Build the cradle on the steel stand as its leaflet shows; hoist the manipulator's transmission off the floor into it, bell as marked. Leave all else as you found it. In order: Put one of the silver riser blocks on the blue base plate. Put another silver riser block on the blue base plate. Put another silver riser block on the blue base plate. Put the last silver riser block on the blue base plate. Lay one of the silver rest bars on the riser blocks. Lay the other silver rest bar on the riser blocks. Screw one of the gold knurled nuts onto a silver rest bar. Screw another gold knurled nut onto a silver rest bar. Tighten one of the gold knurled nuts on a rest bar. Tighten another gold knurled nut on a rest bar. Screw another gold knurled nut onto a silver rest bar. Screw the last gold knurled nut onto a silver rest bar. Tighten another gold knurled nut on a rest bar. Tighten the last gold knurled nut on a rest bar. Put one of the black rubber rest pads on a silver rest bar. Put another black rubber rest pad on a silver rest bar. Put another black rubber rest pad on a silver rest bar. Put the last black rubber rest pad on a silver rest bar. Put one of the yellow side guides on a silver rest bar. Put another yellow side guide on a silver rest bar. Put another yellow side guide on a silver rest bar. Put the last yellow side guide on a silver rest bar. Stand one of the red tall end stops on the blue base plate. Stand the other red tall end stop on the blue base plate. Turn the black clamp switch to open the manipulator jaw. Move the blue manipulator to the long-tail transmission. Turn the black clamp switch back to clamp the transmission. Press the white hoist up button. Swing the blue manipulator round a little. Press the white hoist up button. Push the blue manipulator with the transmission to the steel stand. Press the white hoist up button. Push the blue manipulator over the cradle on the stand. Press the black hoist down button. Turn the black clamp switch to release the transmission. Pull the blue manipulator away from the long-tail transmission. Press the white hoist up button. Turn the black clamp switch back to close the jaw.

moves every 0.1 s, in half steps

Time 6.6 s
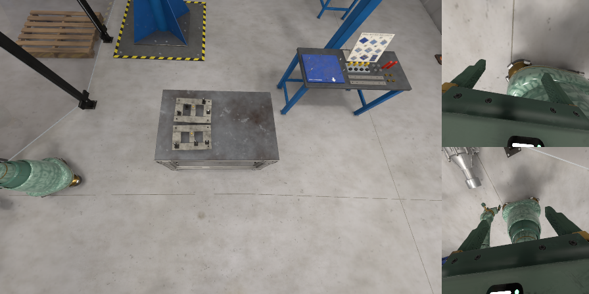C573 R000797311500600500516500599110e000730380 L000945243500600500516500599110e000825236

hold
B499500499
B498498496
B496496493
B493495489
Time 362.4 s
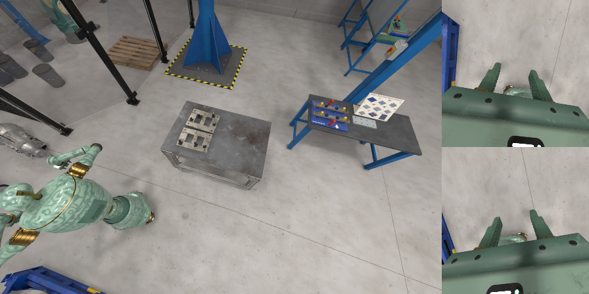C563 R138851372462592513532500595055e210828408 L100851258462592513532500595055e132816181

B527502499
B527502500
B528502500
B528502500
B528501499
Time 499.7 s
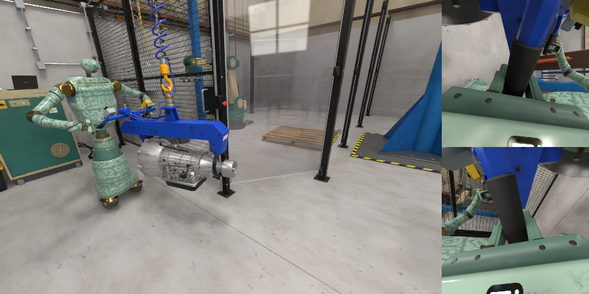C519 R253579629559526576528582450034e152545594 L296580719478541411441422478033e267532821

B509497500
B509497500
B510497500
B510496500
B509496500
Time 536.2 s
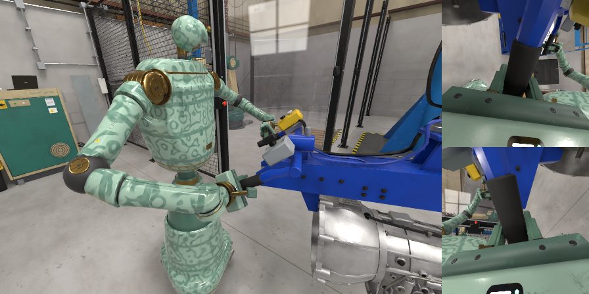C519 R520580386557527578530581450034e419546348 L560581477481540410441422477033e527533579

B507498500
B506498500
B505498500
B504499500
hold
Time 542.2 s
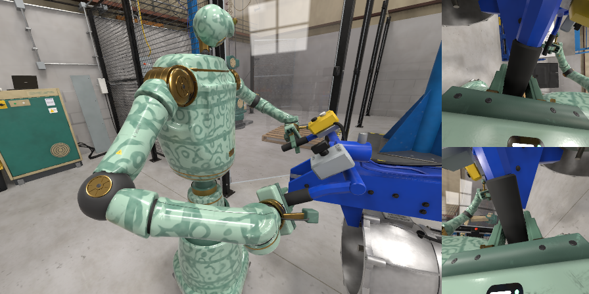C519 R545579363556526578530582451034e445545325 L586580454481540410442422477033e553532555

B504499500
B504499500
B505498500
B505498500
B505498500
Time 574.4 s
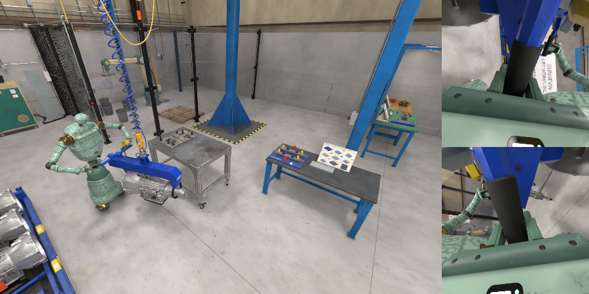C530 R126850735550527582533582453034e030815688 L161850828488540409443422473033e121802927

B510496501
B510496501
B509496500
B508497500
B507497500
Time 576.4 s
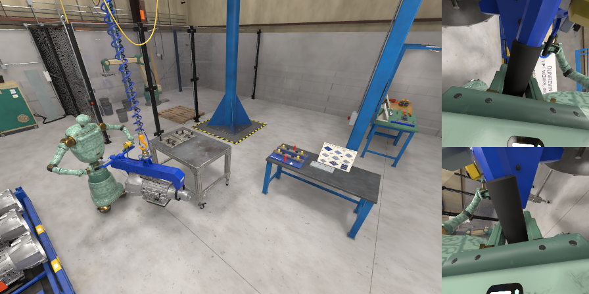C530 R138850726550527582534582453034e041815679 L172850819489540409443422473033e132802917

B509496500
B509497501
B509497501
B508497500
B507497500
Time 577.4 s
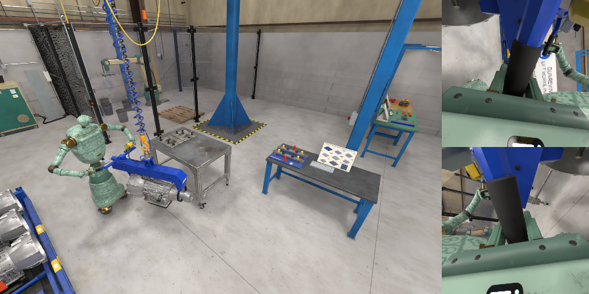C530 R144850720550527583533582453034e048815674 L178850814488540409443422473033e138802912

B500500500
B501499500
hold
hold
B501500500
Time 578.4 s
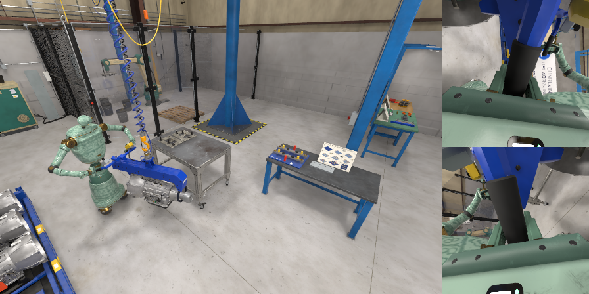C530 R145849719550527582533582453034e049814672 L180849813489540409444422473033e139802911

B503499501
B504499500
B504498500
B504498500
B504498500
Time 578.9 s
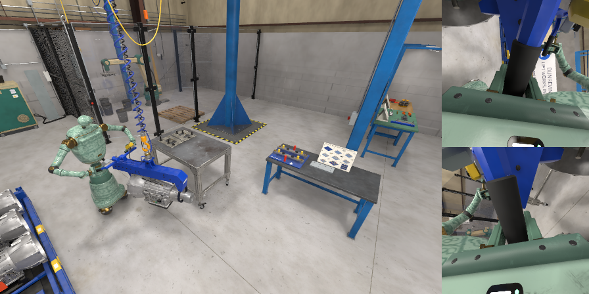C530 R147849718550527582533582453034e050815671 L181850811489540409443422473033e140802910

B505498500
B505498500
B505498501
B506498501
B506498500
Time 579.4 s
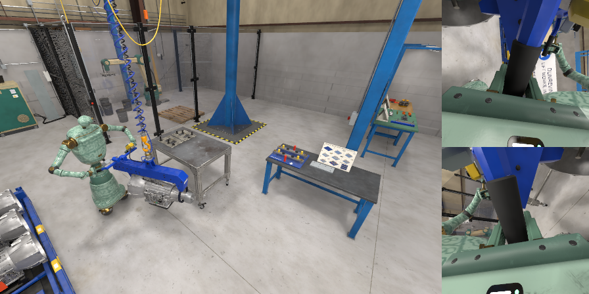C530 R149850716550527582534582453034e053815669 L183850810489540409443422473033e142803908

B506498500
B507497500
B507497500
B507497500
B508497500
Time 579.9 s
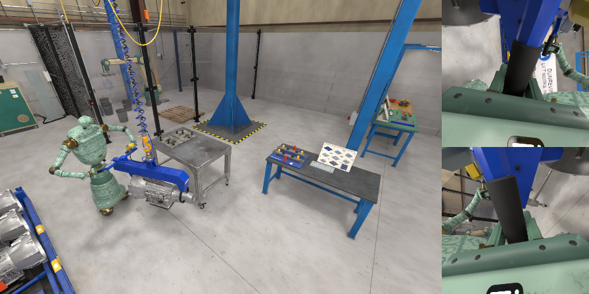C530 R152850714549527583534582453034e056815666 L186850807489540409443422473033e145802906

B508497500
B507497501
B508497501
B508497500
B508496500
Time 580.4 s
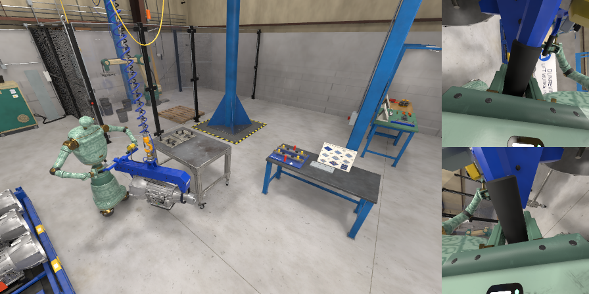C530 R156850711549527583534582453034e060815663 L190850805489540409444422472033e149802903

B509496500
B509496501
B509496501
B510497500
B510496500
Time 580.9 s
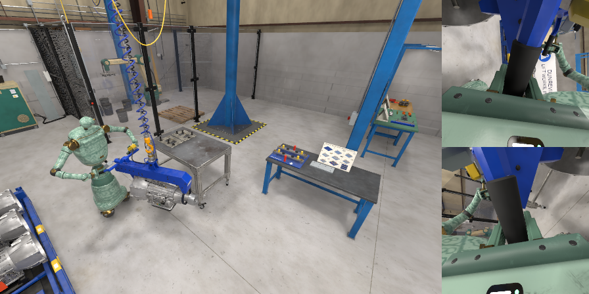C530 R160850707549527583534582453034e064815660 L194850801489540409444422472033e153802899

B510496501
B510496501
B511496501
B511496501
B511495500
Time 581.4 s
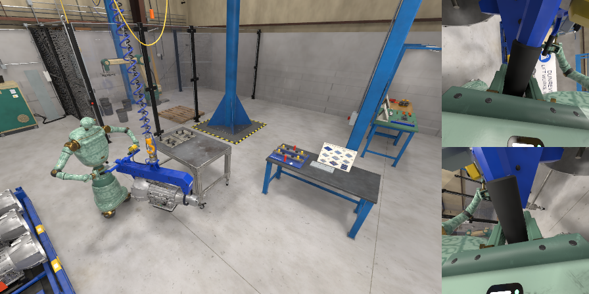C530 R165850703549527583534582453034e069814656 L199850797489540409444422472033e157802895

B511495500
B511496501
B512495501
B512495500
B512495500
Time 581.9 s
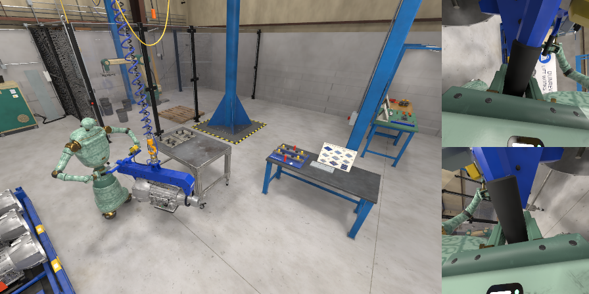C530 R171850699549527583534582453034e075815651 L204850793489540409444422472033e162802891

B512495501
B513495501
B513495500
B513495500
B513495501
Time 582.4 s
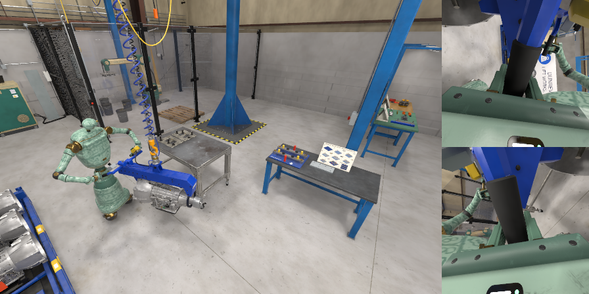C530 R177850694549527583534582454034e081815646 L209850788490540409444422472033e168802886

B513494501
B513494501
B514495501
B514495500
B514494500
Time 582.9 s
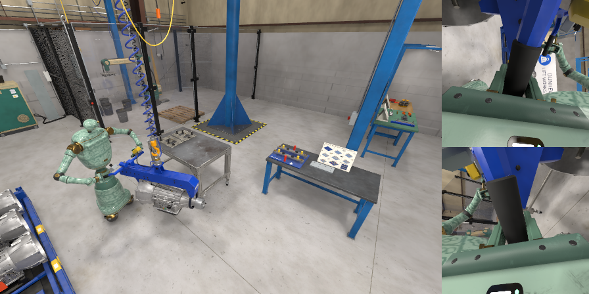C530 R183850689549527583534582454034e087815641 L216850783490540409444422472033e174802881

B514494501
B514494501
B514494501
B515494501
B515494500
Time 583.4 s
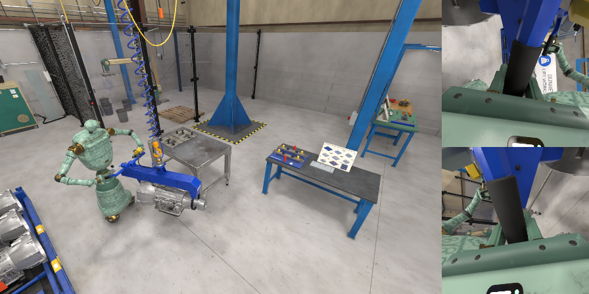C530 R190850684548527583534582454034e094815635 L222850778490540409444422472033e180802876

B515494500
B515494501
B515494501
B515494501
B515494501
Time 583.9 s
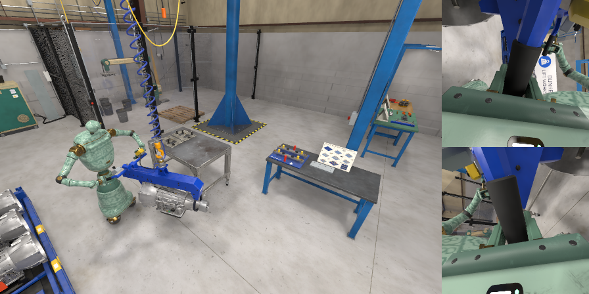C530 R197850678548527583534582454034e101815629 L229850772490540409444422472033e187802870

B515494501
B515494501
B516494501
B516494500
B516493500
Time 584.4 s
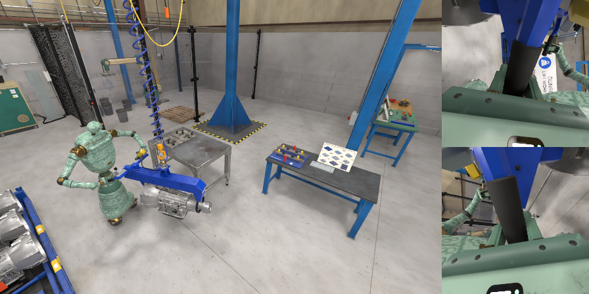C530 R204850673548527583534582454034e109815624 L236850767490540409444422472033e194802864

B516493501
B515494501
B516494501
B516494501
B516493500
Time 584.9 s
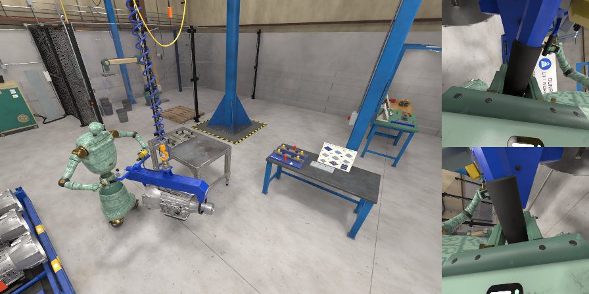C530 R212850667548527584535582454034e117815617 L244850761491540409444422471033e201802858

B516493500
B516494501
B516494501
B516493501
B516493501
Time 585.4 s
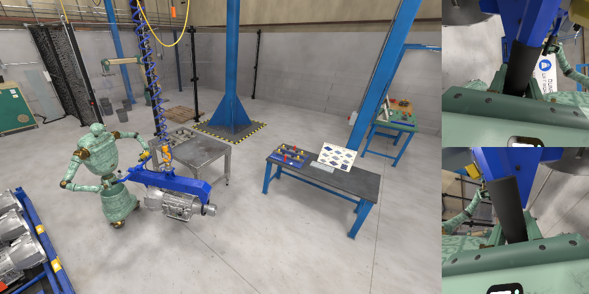C530 R220850661548527584535582454034e125815611 L251850755491540409444422471033e208802852

B517493501
B517494500
B516494500
B516493501
B516493501
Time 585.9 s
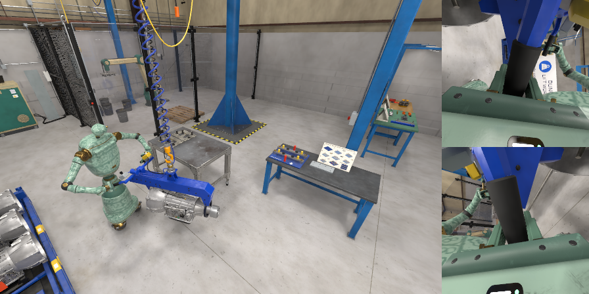C530 R228850655547527584535582454034e133815605 L259850749491540409444422471033e216802846

B516493501
B516493501
B516494501
B517494501
B517493501
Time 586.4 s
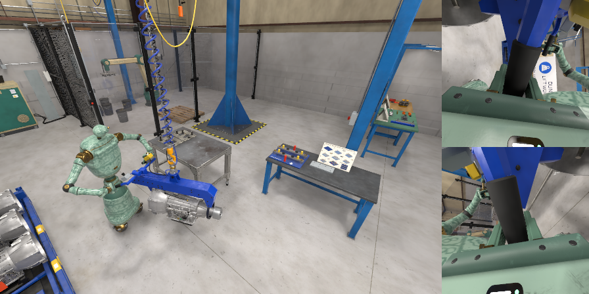C530 R236850649547527584535582454034e141815599 L267850743491540409444422471033e223802840

B516493501
B516494500
B516494500
B516493501
B516493501
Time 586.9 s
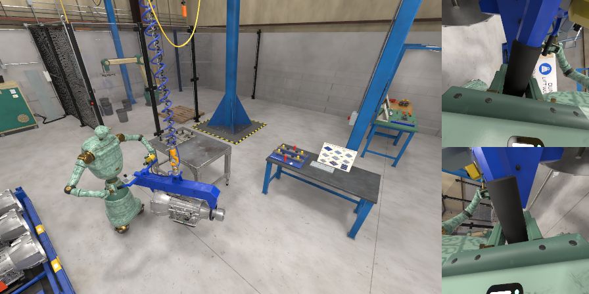C530 R244850643547527584535582454034e149815592 L274850737492540409444422471033e230802834

B516494501
B516494501
B516493501
B516493501
B516494500
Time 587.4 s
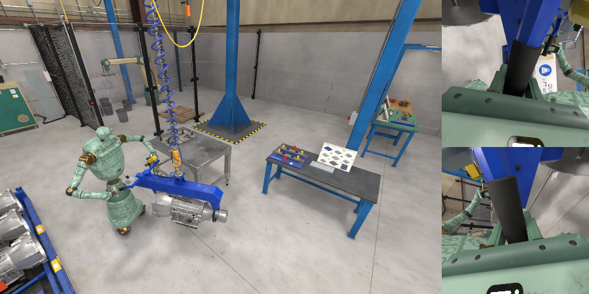C530 R251850637547527584535582454034e157815586 L282850732492540409444422471033e237802828

B516494500
B515494501
B515494501
B515494501
B515494501
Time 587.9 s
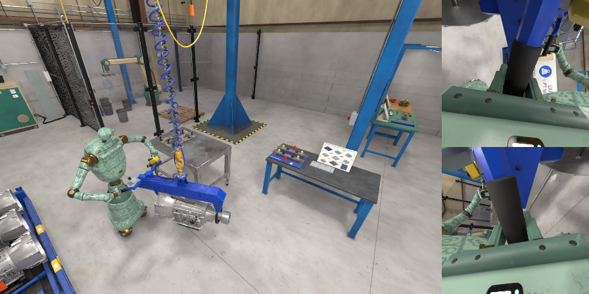C530 R259850632546527584535582455034e164815581 L289850726492540409445422471033e245802823

B515494501
B515493500
B515493500
B515494501
B515495501
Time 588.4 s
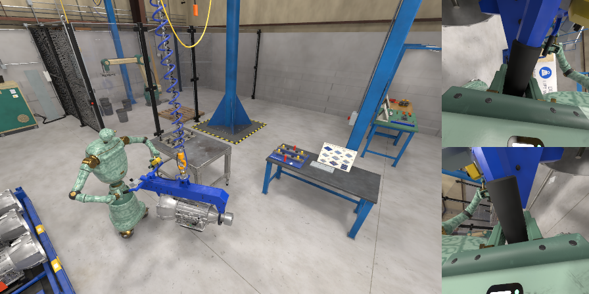C530 R266850626546527585536582455034e172815575 L296850721493540409445422470033e251802817

B515494501
B514494501
B514494500
B514494500
B514495501
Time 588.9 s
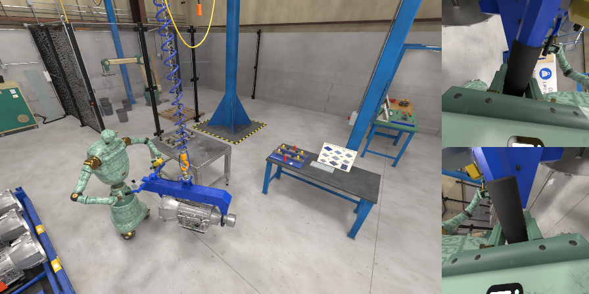C530 R273850621546527585536582455034e179815569 L303850716493540409445422470033e258802812

B514495501
B513494501
B513494501
B513495500
B513495500
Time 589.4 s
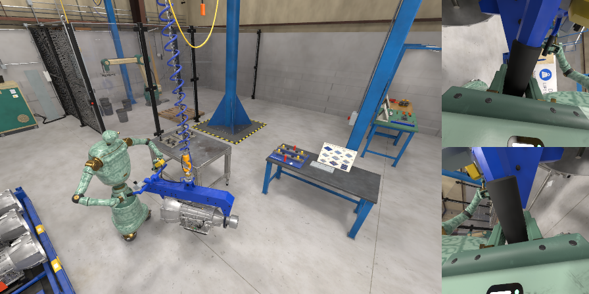C530 R280850616546527585536582455034e185815564 L309850711493540409445422470033e264802807

B513495501
B513495501
B512495501
B512495500
B512495500
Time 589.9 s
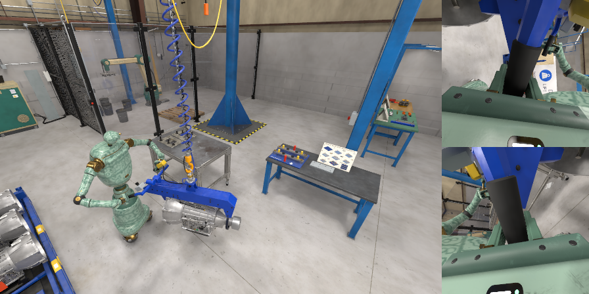C530 R286850612546527585536582455034e192815560 L315850707493540409445422470033e270802803

B512495501
B512495501
B511496500
B511496500
B511495501
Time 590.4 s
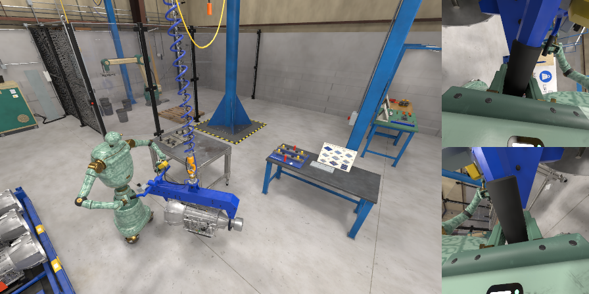C530 R292850607546527585536582455034e198815555 L321850702493540409445422470033e275802799

B511495501
B511496500
B510496500
B510496501
B510496501
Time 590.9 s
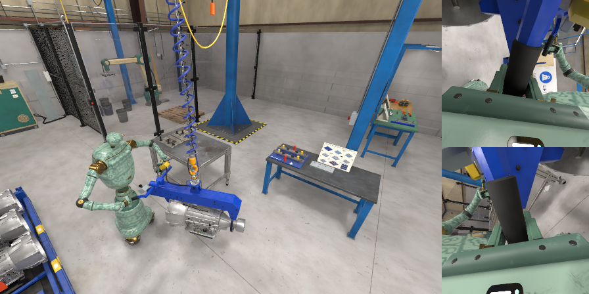C530 R297850604545527585536582455034e203815551 L326850699493540409445422470033e280802795

B509496500
B509497500
B509497501
B509496501
B509496500
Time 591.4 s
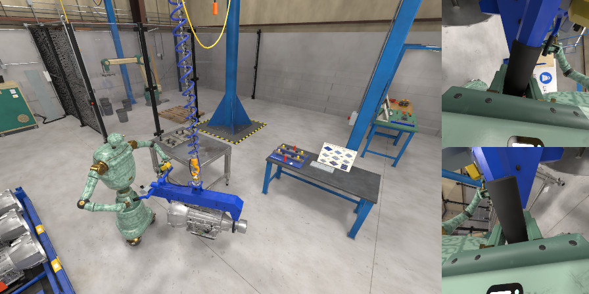C530 R301850600545527585536582455034e207815548 L330850696494540409445422470033e284802792

B508497500
B508497501
B508497501
B507497500
B507497500
